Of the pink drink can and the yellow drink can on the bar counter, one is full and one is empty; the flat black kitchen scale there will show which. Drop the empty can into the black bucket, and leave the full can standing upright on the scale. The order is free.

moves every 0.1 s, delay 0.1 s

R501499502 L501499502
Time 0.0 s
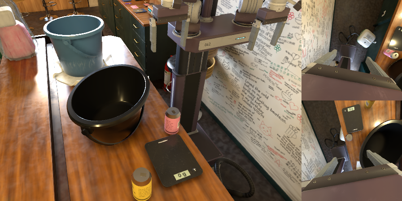C538 R516593444500600500407500463110e537518504 L614601465500600500407500463110e626525527

R501501502 L501501502
R501506502e500507500 L501506501e500507500
R501512501e500514500 L500513501e500514500
R501518501e500519500 L500519501e500519500
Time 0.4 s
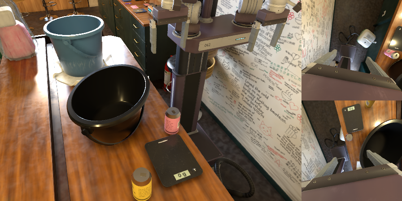C538 R516596444500600500407500463110e537521504 L614604465500600500407500463110e626527527

R501523501e500520500 L501523501e500520500
R501523502e500521500 L501523502e500521500
R501521502e500521500 L501522502e500521500
R501520502e500521500 L501520502e500521500
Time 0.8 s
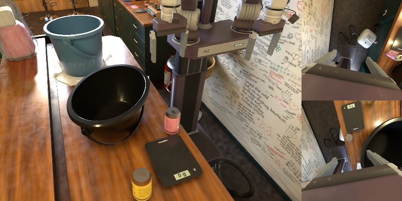C538 R516606444500600500407500463110e537530504 L614615464500600500407500463110e626536527

R500519502e500521500 L501520502e500521500
R500519501e500521500 L501520502e500521500
R501519501e500521500 L501520502e500521500
R501521501e500521500 L501521501e500521500
